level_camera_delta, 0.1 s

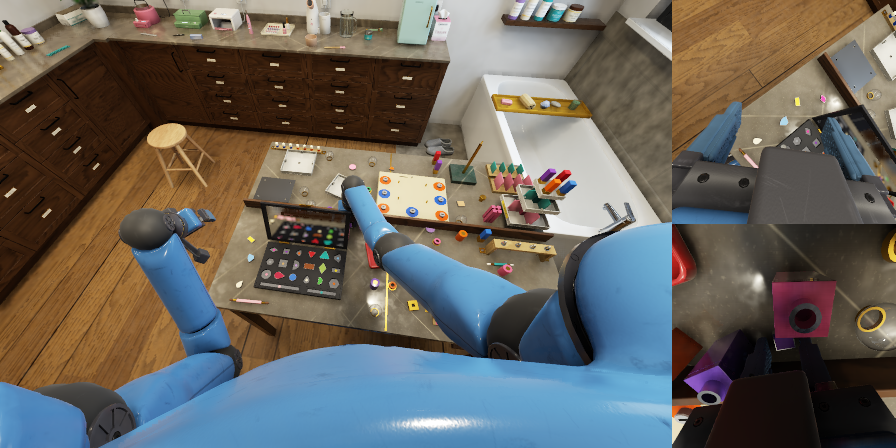R 56 847 541, 0 100 0, -100 0 1, 34. L -383 558 342, -21 83 52, 81 -15 56, 94. Base. Camera 864, 0 84 54, 100 0 0

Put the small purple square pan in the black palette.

R500500499500500500484 L500500500 B500500500
